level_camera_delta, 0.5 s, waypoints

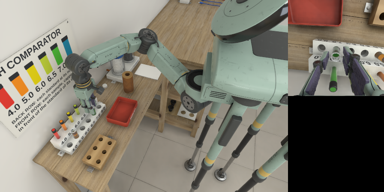R -253 688 576, 1 100 0, -28 0 -96, 35. Base. Camera 767, -1 73 68, 100 1 0

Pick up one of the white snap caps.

R504470510
